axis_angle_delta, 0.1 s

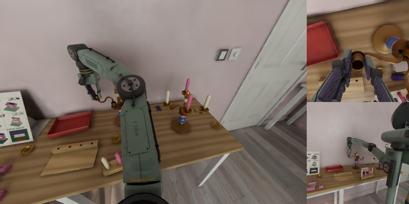R 832 205 219, 0 0 -100, -18 -98 0, 24. Base. Camera 241 -19 561, 78 -18 -59, -22 -98 0

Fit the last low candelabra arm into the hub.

position: -0.2 -0.9 -0.2; rotation: -0.98 0.22 0.00 0.5; gripper: 1.5
base: 0.0 0.0 0.0
